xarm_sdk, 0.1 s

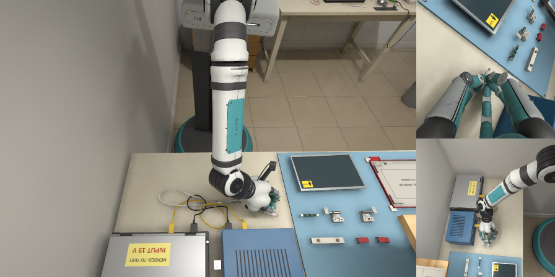R 626 292 848, -16 62 -77, 98 0 -20, 7, tips 0 -11 146, 10 -3 146, 7 9 146, -5 11 146, -11 -6 147. Base. Camera 878 130 1525, -55 -11 -82, -20 98 0
arm.set_servo_cartesian([626.1, 292.2, 848.1, -165.6, -37.7, 81.3])
arm.set_gripper_position(37)
arm.move_thumb(0.0, -10.6, 146.1)
arm.move_index(10.0, -3.1, 145.7)
arm.move_middle(7.3, 9.0, 145.8)
arm.move_ring(-4.6, 11.3, 146.1)
arm.move_little(-11.4, -5.6, 146.5)
base.move(0.0, 0.0, 0.0)

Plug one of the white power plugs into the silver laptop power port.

arm.set_servo_cartesian([625.9, 292.3, 864.8, -165.4, -37.7, 81.3])
arm.set_gripper_position(0)
arm.move_thumb(0.0, -7.1, 143.1)
arm.move_index(4.0, -1.0, 142.2)
arm.move_middle(3.2, 3.6, 142.0)
arm.move_ring(-2.2, 3.3, 142.1)
arm.move_little(-4.3, -0.8, 142.4)
